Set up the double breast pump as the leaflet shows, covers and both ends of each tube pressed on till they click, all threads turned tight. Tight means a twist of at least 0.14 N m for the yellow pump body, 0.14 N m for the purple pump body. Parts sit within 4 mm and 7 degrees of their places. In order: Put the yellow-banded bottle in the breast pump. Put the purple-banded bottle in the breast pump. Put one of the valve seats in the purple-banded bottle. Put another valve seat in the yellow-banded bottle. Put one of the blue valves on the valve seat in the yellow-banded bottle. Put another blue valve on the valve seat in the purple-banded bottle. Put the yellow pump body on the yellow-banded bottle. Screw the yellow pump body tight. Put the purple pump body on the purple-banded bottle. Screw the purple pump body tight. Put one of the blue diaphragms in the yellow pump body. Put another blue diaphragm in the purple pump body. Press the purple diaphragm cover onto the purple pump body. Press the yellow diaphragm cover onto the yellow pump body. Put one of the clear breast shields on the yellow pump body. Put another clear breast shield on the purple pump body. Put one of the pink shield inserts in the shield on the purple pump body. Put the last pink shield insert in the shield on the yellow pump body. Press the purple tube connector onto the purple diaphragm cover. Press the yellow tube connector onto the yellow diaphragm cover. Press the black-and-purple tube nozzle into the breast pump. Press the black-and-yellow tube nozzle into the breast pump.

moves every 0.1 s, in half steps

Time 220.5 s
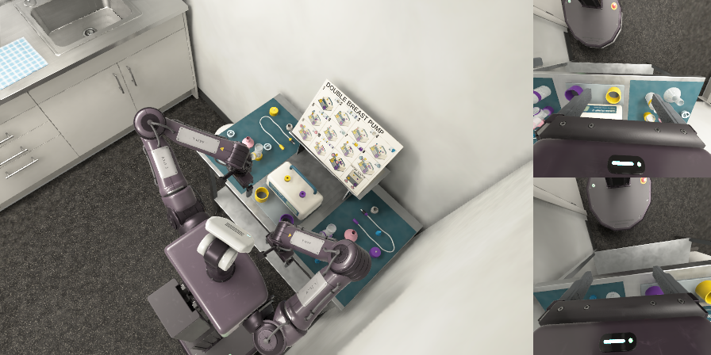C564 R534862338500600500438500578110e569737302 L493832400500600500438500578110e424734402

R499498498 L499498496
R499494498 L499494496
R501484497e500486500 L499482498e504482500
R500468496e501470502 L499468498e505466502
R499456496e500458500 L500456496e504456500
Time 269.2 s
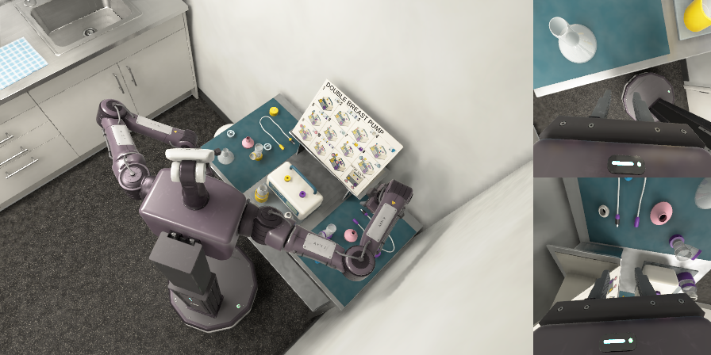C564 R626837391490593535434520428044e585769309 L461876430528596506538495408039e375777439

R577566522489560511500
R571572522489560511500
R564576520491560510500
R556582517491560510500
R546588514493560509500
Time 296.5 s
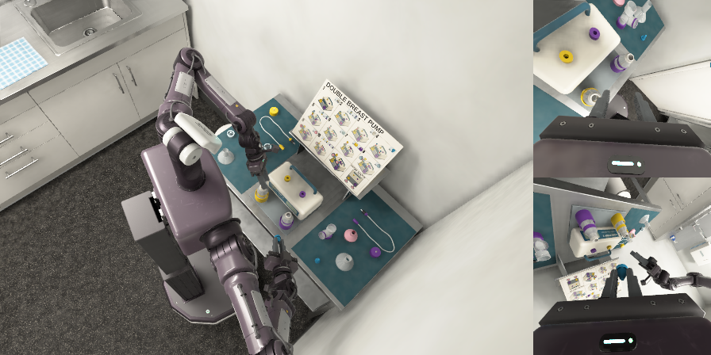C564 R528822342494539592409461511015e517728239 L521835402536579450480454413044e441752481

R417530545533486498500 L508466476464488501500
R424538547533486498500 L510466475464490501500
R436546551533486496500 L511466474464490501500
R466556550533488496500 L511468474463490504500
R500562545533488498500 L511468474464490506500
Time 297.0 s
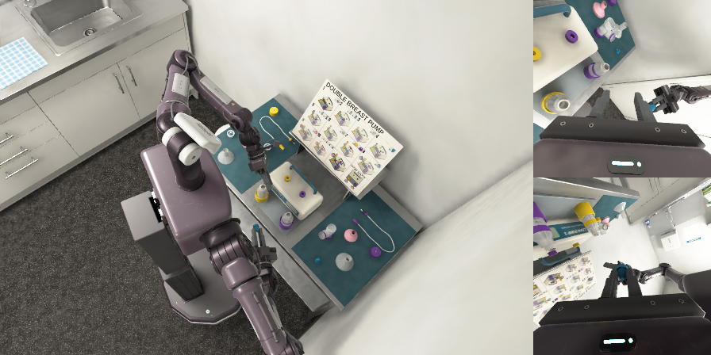C564 R511834355482508598408465486015e527762243 L524826395541559431490427432044e436755481

R535556534533488498500 L513468472464492506500
R563546523533490498500 L513470472465494505500e513508499
R576534518533490498500 L511478474467496504500
R579518521533490496500 L508484476472496505500
R569490535533492496500 L502490484484498502500
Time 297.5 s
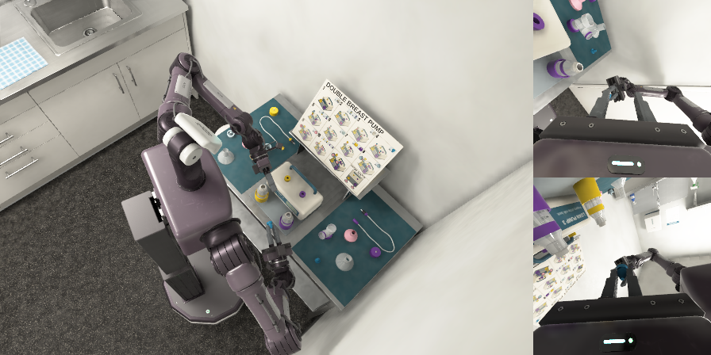C564 R527845362472476593409475466015e529789257 L528820388543537418498409458044e439759481

R551460549533492498500 L499496492494500500500
R524434555533492498500
R501422553533494498500
R490424545532496498500 L498498501500500500500
R483436534526496501500
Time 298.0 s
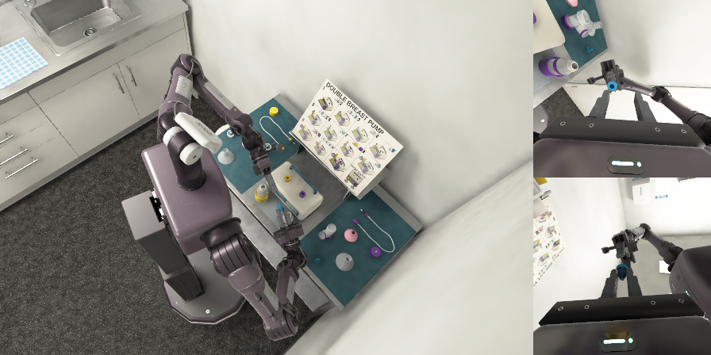C564 R534828377465449579412490454015e529801269 L528819388543534417498408461044e439759481

R488458520515498501500
R494482507506498500500
R496494501
R497498499502500499500
hold
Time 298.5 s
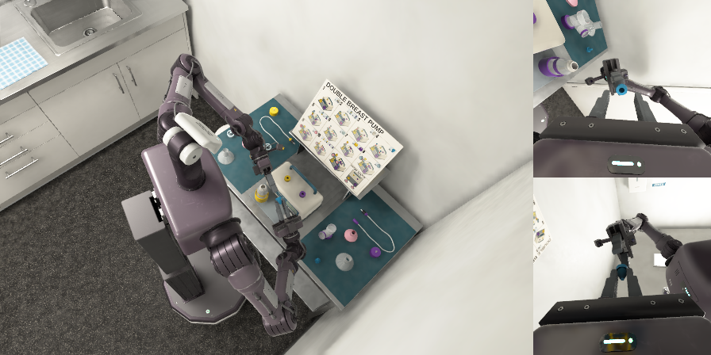C564 R532823380464443574413493452015e528802271 L528819387543535417498408461044e439759481

R497498499
hold
hold
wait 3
R499498496 L499500496
hold
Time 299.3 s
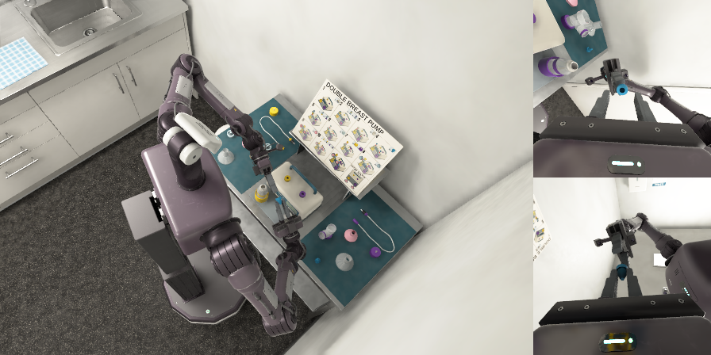C564 R532823379464443574413493452015e528802271 L528819387543534417498408461044e439759481

hold
hold
L497498499
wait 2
L507504484
L513510472497500499500
L512510470
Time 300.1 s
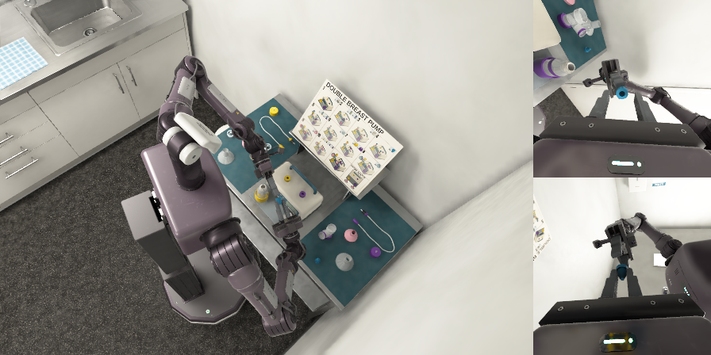C564 R532823379464443574413493452015e528802271 L530821383543533416498407462044e443761480

L510506475
L505502485
hold
hold
L496500501
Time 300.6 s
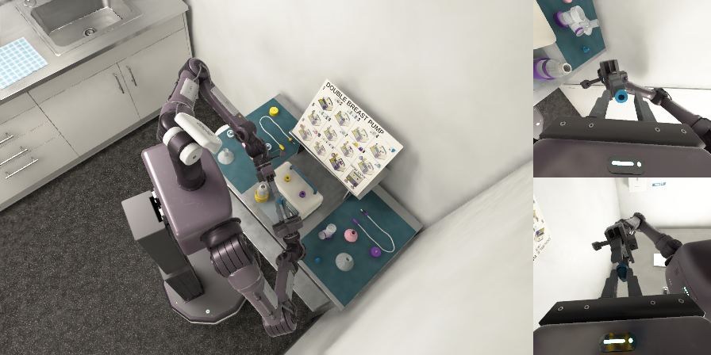C564 R532823379464443574413493452015e528802271 L532821381543533416498407462044e446763480

hold
L498500501
L498500501
hold
hold
L497500499500500500469
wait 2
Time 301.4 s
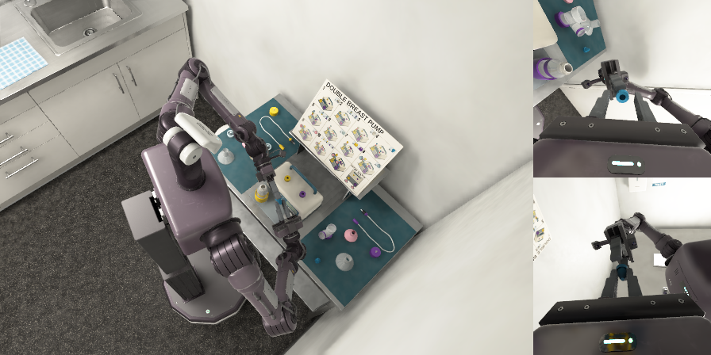C564 R532823379464443574413493452015e528802271 L532822381543533416498407462044e446763480

L497498499
hold
hold
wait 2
R497500499500500500515
hold
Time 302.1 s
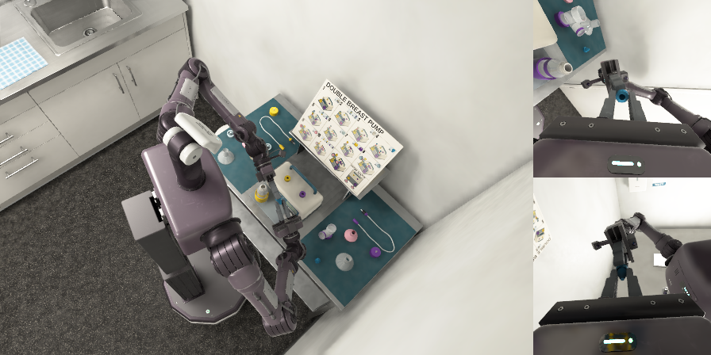C564 R532823379464443574413493452016e528802271 L531822381543533416498407462022e446763480

hold
R497498499
hold
hold
R500500496 L494498502
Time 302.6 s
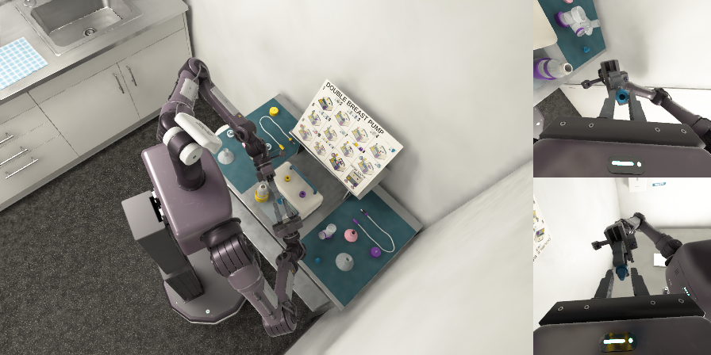C564 R532823379464443574413493452031e528802271 L531821382543533416498407462022e446763480

R510510477497500499500 L486490520503500501500
R520520458493500498500 L477486539507500502500
R524524463483500494500 L477494541517500506500
R525528477472502489506 L481510533528502511500
R531532492469502486500 L487520527533502513500
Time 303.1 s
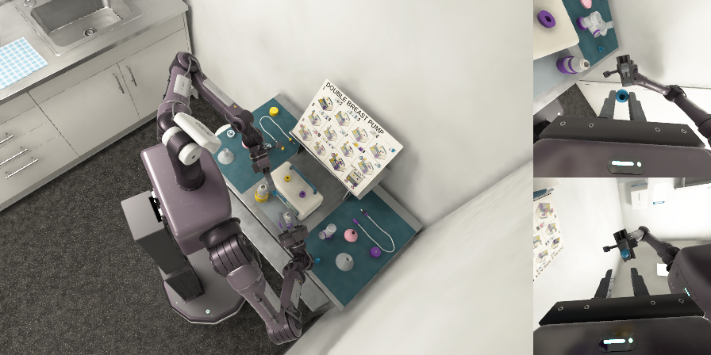C564 R538829372462458582412491454031e531796265 L526822391540549423503415448022e439757481

R533536502467502487500e547452499 L489526528533502513500
R533536502465502488500 L489528526533504513500
R532534498465502488500 L488530524533504513500
R529534493467502487500 L488530524533502513500
R528534485467502487500 L485530523531502514500e546478497
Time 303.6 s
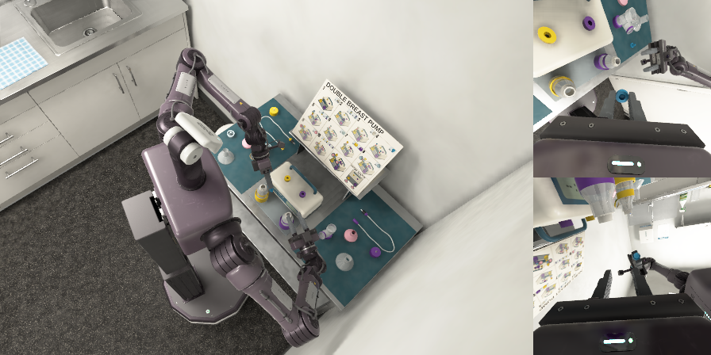C564 R548839371460491591410488459037e541783264 L524830398531575441511436424022e444752481

R529532480465502488500 L488530524532504516500e554478494
R528532478465502488500 L490530525534504515500e555484492
R529532476467502487500 L490530523533502513500e558484490
R527532475467502487500 L488530524533502513500e563486486
R526530473467502487500e508480499 L488528524532504516500e567488480
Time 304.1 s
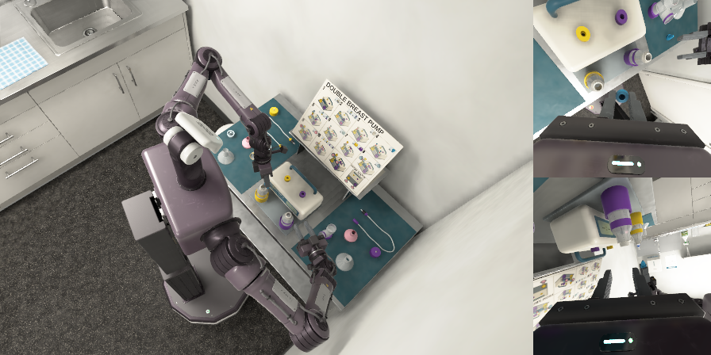C564 R557849365463525590407486466037e545771261 L521839405517593467516464408022e459748479

R526528473467502487500e509472496 L487528522532504516500e572488476
R524530469465504488500 L487530522532504516500
R527526470465504488500 L489528521531504514500
R526528468465502488500 L492524518528504513500
R526528468467502487500 L492520514524502512500
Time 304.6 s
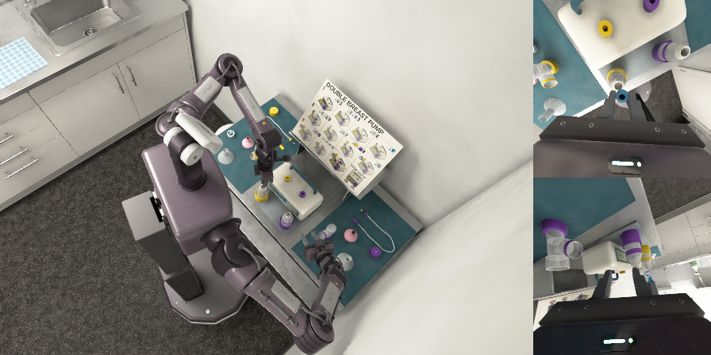C564 R565857356470556577405488473037e547763259 L519846410503600494515493401022e477745471

R526528466467504487500 L493514509516502507500
R526528466467504487500
R524526469465504488500 L494502502501500502500
R523526470465504488500
R524528469467502487500 L496500501500500500500
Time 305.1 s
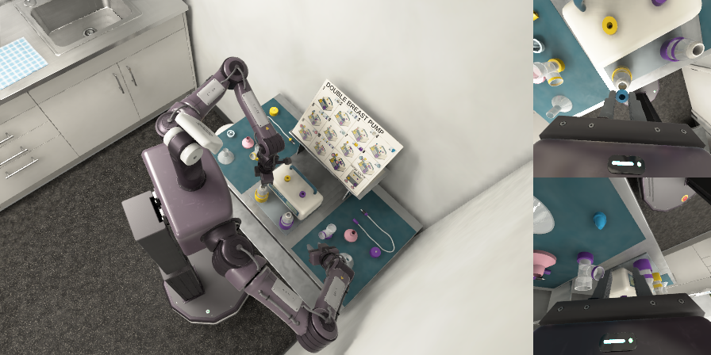C564 R572864348480579559403491479037e548760261 L519848411500600499515499401022e482746467

R526530466467504487500
R527528466466504485500
R524528467467504487500e523498532 L497498499
R520526475472504487500e525500536
R514524482477502490500
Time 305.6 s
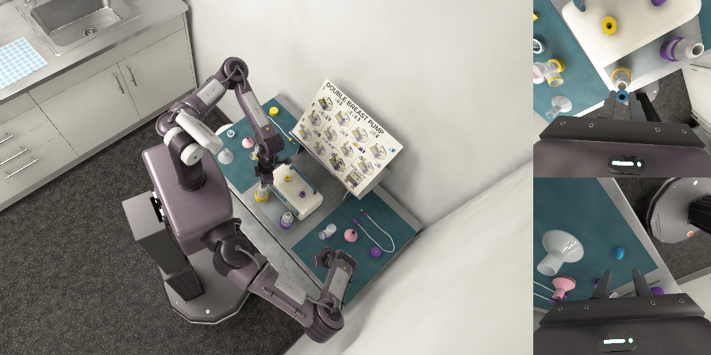C564 R580873339493594533401498484037e553760267 L519848411500600499515499401022e482746467

R505514490484502493500
R499504496
R497500499497500499500
R497500499
hold
hold
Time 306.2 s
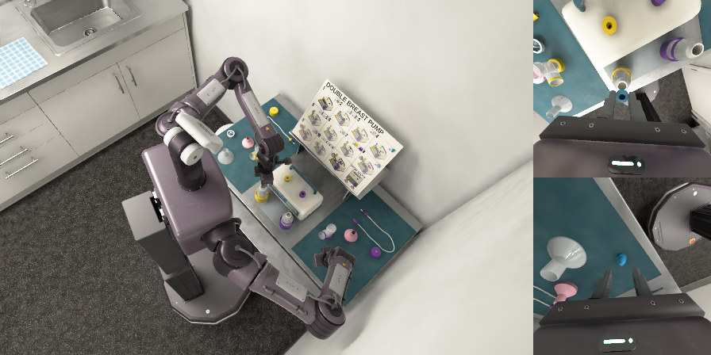C564 R581875337496597526401500485037e554760269 L519848411500600499515499401022e482746467

hold
hold
hold
R496498501
hold
hold
R496496501
hold
R498498501
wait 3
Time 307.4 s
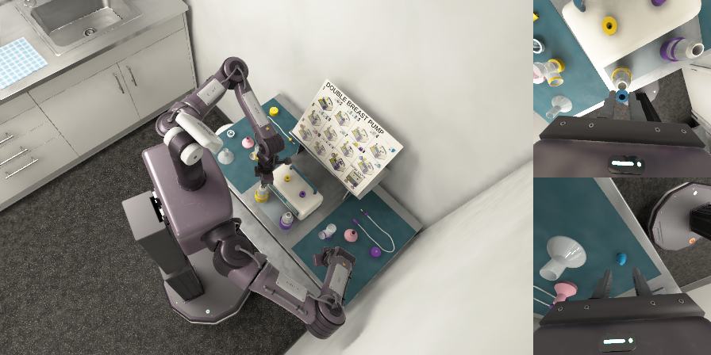C564 R580875337496597526401500485037e554760269 L519848411500600499515499401022e482746467

R498516501 L497512499
R498532501 L497524499503500501500
R497536499 L498524501
R498532501 L498518501
R497526499 L496514501
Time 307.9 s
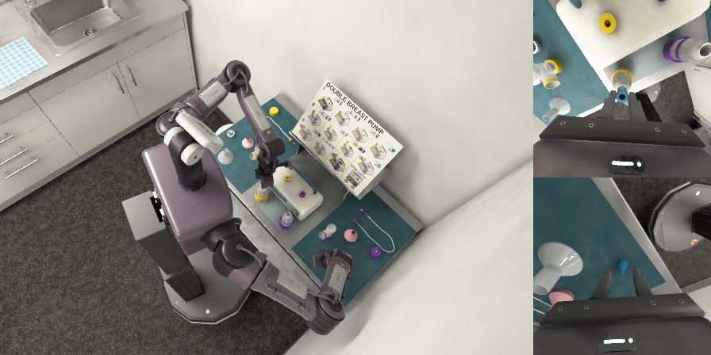C564 R581882337496597526401499485037e555764272 L519852411499600500515500401022e484749466

R496518500 L496512501
R496510500 L496516501
R496502501 L496518500
L498520501
L498520501
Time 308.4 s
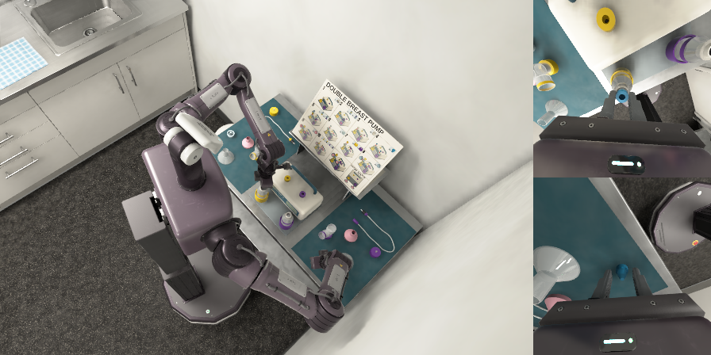C564 R581886337496597526401500485037e555766273 L519857411499600500515500401022e485751465

L496524501
L496530501
L496530501
L496526501
hold
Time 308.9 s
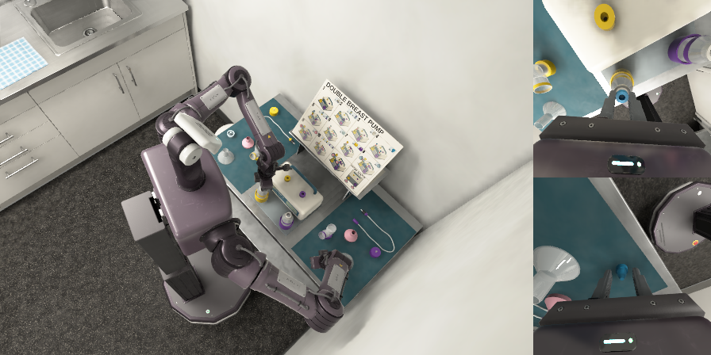C564 R580886337496597526401500485037e555766274 L519860411499600500515500401022e485753465

L496520501
L496512501
L496504501
L496498501
L496494501
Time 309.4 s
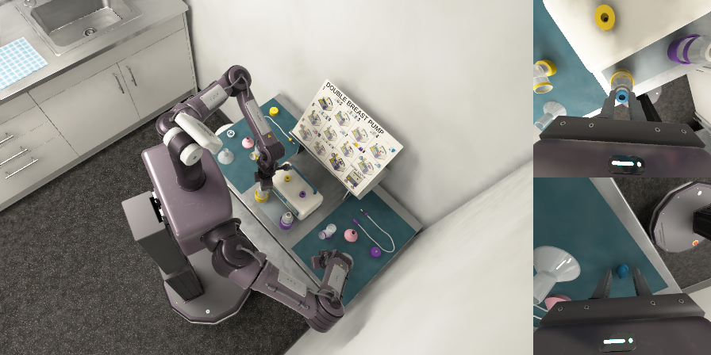C564 R581886337496597526401500485037e555766274 L519860411499600500515500401022e485753465

L496494500e504488499
Le504492499
hold
hold
hold
